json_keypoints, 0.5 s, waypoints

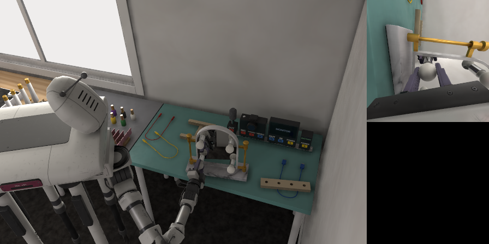R 617 203 86, 38 93 -1, -31 13 94, 38. Base. Camera 482 -970 1415, 4 75 -66, 99 -12 -8
{"arm": {"points": [571.2, 91.6, 86.3, 625.7, 198.8, 58.4, 607.8, 206.5, 112.9]}, "base": [0.0, 0.0, 0.000]}

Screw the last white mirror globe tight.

{"arm": {"points": [570.6, 91.6, 87.7, 596.5, 210.4, 69.3, 634.9, 195.1, 104.4]}, "base": [0.0, 0.2, 0.000]}
